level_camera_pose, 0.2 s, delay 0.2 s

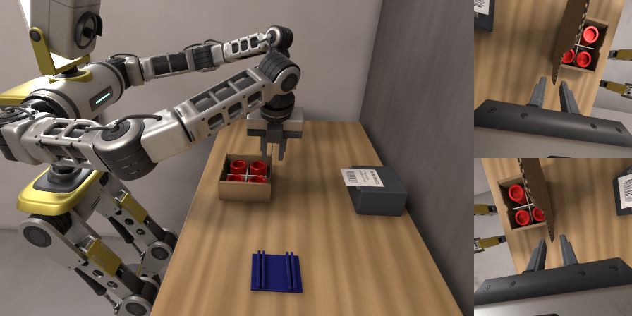R 75 357 618, 2 96 30, 99 2 -11, 26. L 102 358 849, -5 96 -29, -99 -1 12, 26. Base. Camera 533, -1 51 86, 100 2 0
R519589405502596530599502489026 L526590462495596471401499512026 B500500500

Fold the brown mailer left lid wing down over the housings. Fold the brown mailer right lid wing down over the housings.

R519594406503596529599501489026 L525594461
